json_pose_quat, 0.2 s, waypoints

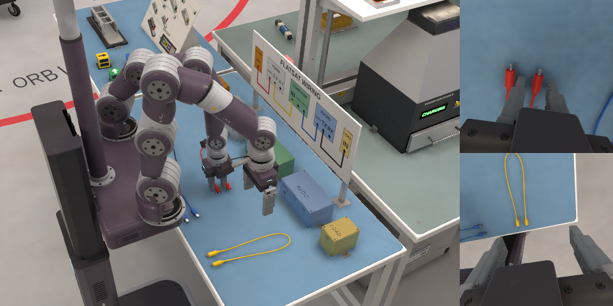R 290 -317 316, 0 0 -100, 0 -100 0, 94. L 335 33 21, 0 0 -100, -99 11 0, 32. Base. Camera -221 -1150 1349, 34 66 -67, 90 -44 1
{"right": {"position": [0.290, -0.317, 0.316], "rotation": [0.000, -1.000, 0.000, 0.001], "gripper": 0.094}, "left": {"position": [0.335, 0.033, 0.021], "rotation": [0.001, -0.668, 0.744, 0.000], "gripper": 0.032}, "base": [0.000, 0.000, 0.000]}

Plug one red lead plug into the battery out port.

{"right": {"rotation": [0.000, -1.000, 0.000, 0.000]}, "left": {"position": [0.335, 0.032, 0.013], "rotation": [0.002, -0.669, 0.744, -0.002]}}
